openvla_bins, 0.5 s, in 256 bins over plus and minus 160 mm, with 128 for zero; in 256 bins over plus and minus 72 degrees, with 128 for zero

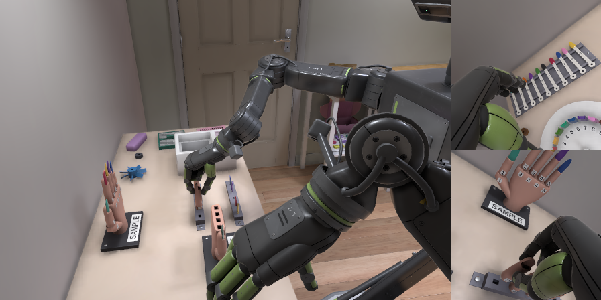R -74 108 858, -9 89 46, -100 -10 -1, 5, tips 15 33 124, 16 61 125, 6 44 69, -10 40 61, -21 40 55. L 49 172 393, 3 88 48, 99 -9 10, 96, tips 15 12 123, 21 -106 124, 4 -106 125, -13 -107 122, -28 -104 102. Base. Camera 609, -3 -88 -47

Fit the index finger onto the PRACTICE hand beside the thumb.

140 93 69 128 128 128 0 128 128 128 128 128 128 128 128 126 128 129 127 128 129 127 128 128 128 128 128 128 255 128 128 128 128 128 128 128 128 128 128 128 128 128 128 128 128 128 128
